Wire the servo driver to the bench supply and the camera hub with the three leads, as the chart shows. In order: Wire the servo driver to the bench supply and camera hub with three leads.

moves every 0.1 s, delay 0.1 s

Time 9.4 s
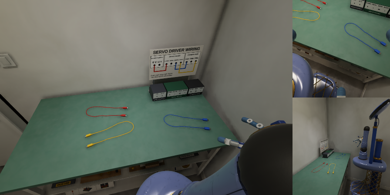C542 R579604312454556568587541526142t500418647i571541647m429541647e536532261

hold
R500501501t500506500i495497500m505497500
R501502502t500512500i490494500m510494500
R501502503t500511500i490494500m510494500
Rt500509499i491495499m509495499
Rt500506500i491495500m509495500
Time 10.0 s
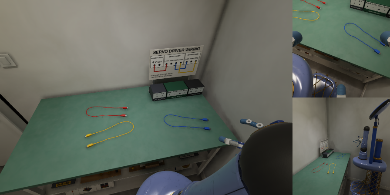C542 R580605313454556568587541526127t500429647i562536647m438536647e536532262

Rt500505500i490495500m510495500
Rt500506500i490494500m510494500
Rt500507500i490494500m510494500
Rt500508500i490494500m510494500 B504497502
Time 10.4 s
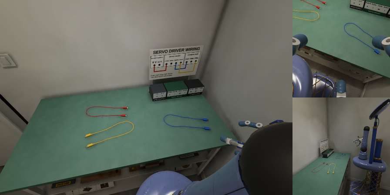C542 R580605313454556568587541525105t500436647i551530647m449530647e536532262

Rt500508500i490494500m510494500 B513489507
Rt500508500i490494500m510494500 B525479514
Rt500508500i490494500m510494500 B535471519
Rt500509500i489494500m511494500 B539468521
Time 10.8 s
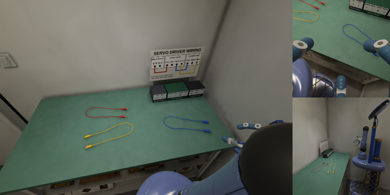C542 R580605313454556569588541525078t500447647i538522647m462522647e538532265

Rt500510500i489494500m511494500 B537469520
Rt500512500i495497500m505497500 B531475517
Rt500512500i496497500m504497500 B520484511
Rt500512500
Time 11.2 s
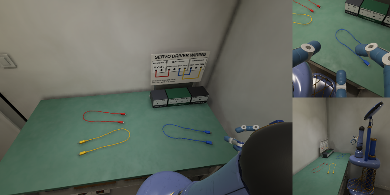C542 R579605313453556568587541525055t500458647i528516647m472516647e536532261

Rt500504499i491495498m509495498
Rt500501500i499500500m501500500
Rt500502499i498499499m502499499
Rt500504500i503502500m497502500
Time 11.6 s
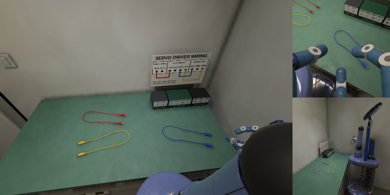C542 R580605313454556568587541526041t500467646i523513646m477513646e536532262

Ri502501500m498501500
hold
hold
hold
R500502500499499499500
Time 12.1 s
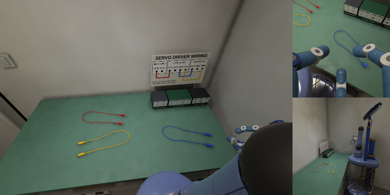C542 R580605313454556568587541525043t500470646i525515646m475515646e536532262

R501508502498496497500
R502518504495491494500
R504529506492486491500
R505539507490480487500
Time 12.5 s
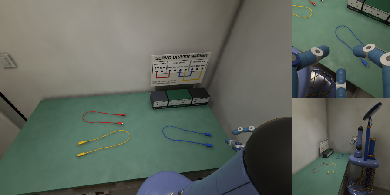C542 R580610314451562561587537531043t500471646i525515646m475515646e538532264

R507547507489473482500
R509553508487466479500e521505534
R511556509487459476500e517508544
R515556512487451474500e510511552
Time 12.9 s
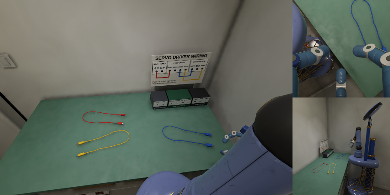C542 R583631316451582528575524562043t500471646i526515646m474515646e548533275

R519552515488445474500e502515555
R522547522488441474500e492518557
R522541531489437475500e481521557
R520533540489435478500e471523554
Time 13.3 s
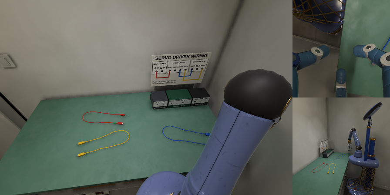C542 R592653322480596483514520597043t500471646i526515646m474515646e550540298

R516527549489434480500e462525549
R509521557490437482500e456525541
R501515559490442484500e454524533
R494511556491448486500e455523524
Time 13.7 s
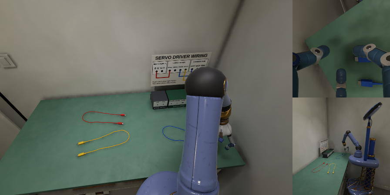C542 R599663343529592472439540569043t500471646i526515646m474515646e537550318

R489508549492457489500e460520516
R487506540494466491500e467516510
R489503528496477493500e477511506
R494502514498488496500e487505503
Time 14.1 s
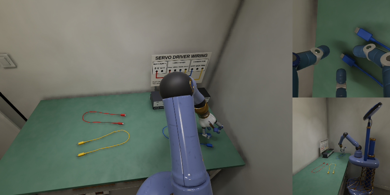C542 R595666362554583486420556521043t500471646i526515646m474515646e521558326

R498500505e495502501
Re498500500
hold
hold
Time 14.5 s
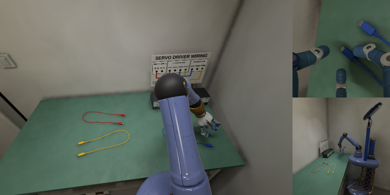C542 R594667365557582489420558515043t500471646i526515646m474515646e518560327

R504505503
R507511506501501500500
R508518509501502501500
R507522508
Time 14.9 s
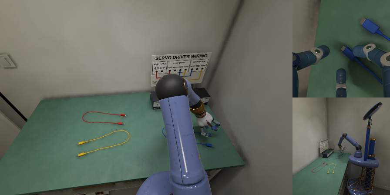C542 R595670366556582489420557517043t500471646i526515646m474515646e519562329

R505524506500501500500
R503524503
R501519501
R500514500
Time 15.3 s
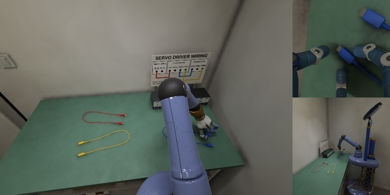C542 R597680368556582487420557518043t500471646i526515646m474515646e521570335

R500507500
R500503500
Ri500503501m500502501
Rm500503501
Rt500502500i499502501m501502501
Rt500508500i494499501m506499501
R501503500t500511500i490497501m510496501
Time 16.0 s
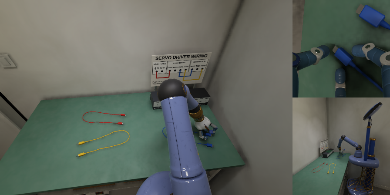C542 R597682369556582488420557518041t500471646i526512646m475513646e521572337

Rt500511501i490497501m510496501
R501503500t500511500i490496500m511496500
Rt500501500i498501500m502501500
R500502500t500505497i492498497m508498497
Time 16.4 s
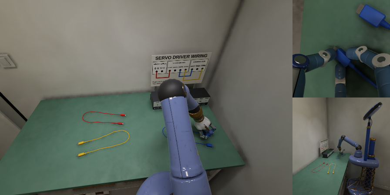C542 R597683369556582488420557518018t500484647i516507646m485507646e521572337

Rt500508495i487495493m513495493
R500502500t500513493i482493490m518492490
hold
Rt500507497
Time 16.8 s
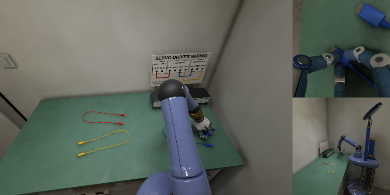C542 R597683369556582488420557518010t500490643i514505645m486504645e521573337

R500500500m517495491
R500498500t500505498
R501496500
R501493500
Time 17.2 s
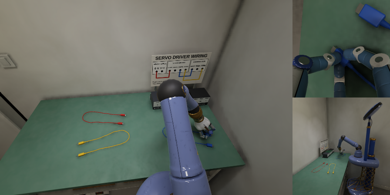C542 R597683369556582488420557518009t500492643i514504645m486504645e521572337

R500490499t500503499i483495491
R500489499t500502499i482495491m518495490
R500493500
hold
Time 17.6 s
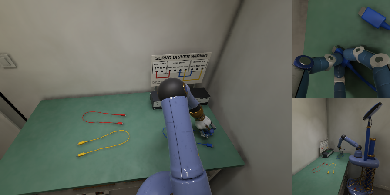C542 R597679368556582488420557518007t500493642i514504645m486504645e521570335

Rm518496490
hold
R500499500t500504497i478494487m522494487
R500495500t500512493i469489478m531489478
R499490501500499500500t500513492i468488476m532488476
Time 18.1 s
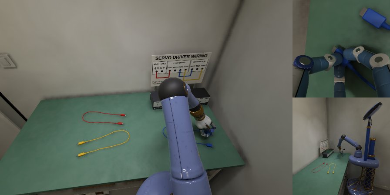C542 R597679368556582488420557518007t500493642i514504645m487504645e521569335

R496481504500492500500m533488475
R492474509500483500500t500509494i467488475
R488476513500476500500t500508495
R486483516500473500500m533489474
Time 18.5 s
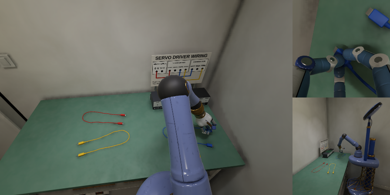C542 R596672371557582495418557508004t500497640i513504645m487504645e520563330

R486489518501471499500i467489474
R485492519501471498500i466489474m534489474
R484494519501471498500t500507496
R484496519502471497500
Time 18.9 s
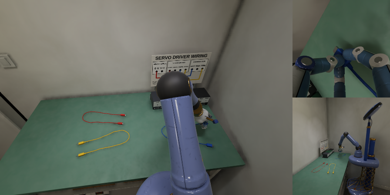C542 R589666379555581518422558475004t500497640i513504645m487504645e519556323

R485498519503471497500
R485500519503471497500t500506496m535490473
R485502520504472497500t500506497i465489473e491506503
R486503519505472497500e493509507
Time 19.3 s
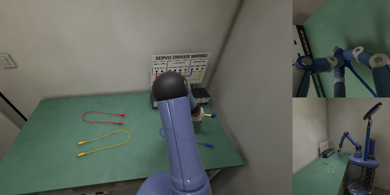C542 R583665387546578542442562448004t500497640i513504645m487504645e515555321

R486504520505471497500t500505497m535489472e497511510
R487505520505471497500i465489472e503512513
R489506521505471498500t500504498e510514516
R490507522505471499500i464490472m536490472e516515519
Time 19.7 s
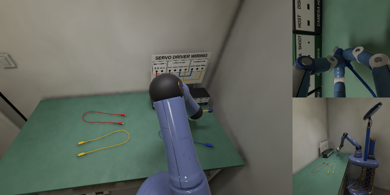C542 R576666396528574561469568433004t500497640i513504645m487504645e514559325

R493508522505472500500m536490471e522517520
R495507523505473500500t500503498
R496507525504478500500m535491472
R497507526503484500500t500503499
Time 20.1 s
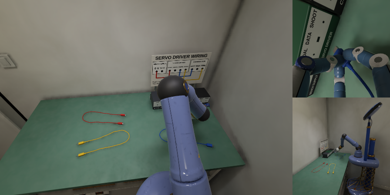C542 R571670406502570572498572430004t500497640i513504645m487504645e521566333

R498506521501491500500t500502499
R499504514t500502500
R500502507i464491472m536491472
hold
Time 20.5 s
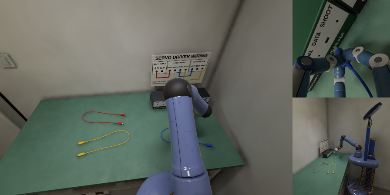C542 R569672414491568572509573432004t500497640i513504645m487504645e526572337

Rt500502500
R501499500501500501500m535492473
Rt500501500
R500500500
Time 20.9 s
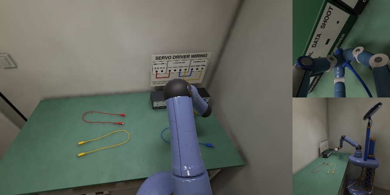C542 R569672415490568573509573433004t500497641i513504645m487504645e526572338

Rm536492472
hold
R499499503500499499500t500500501
R498499506
